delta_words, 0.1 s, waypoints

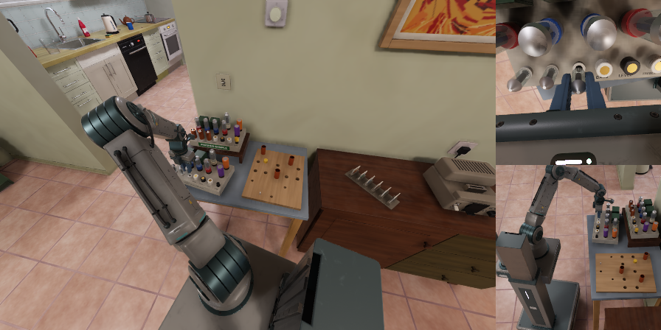R -303 669 595, 0 100 0, 94 0 -35, 18. Base. Head -67 47. Camera 772, 0 73 68, 100 0 0

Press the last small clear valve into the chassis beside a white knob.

R left 1 down 3 tipaway 0 close 18 B500500500 E504500
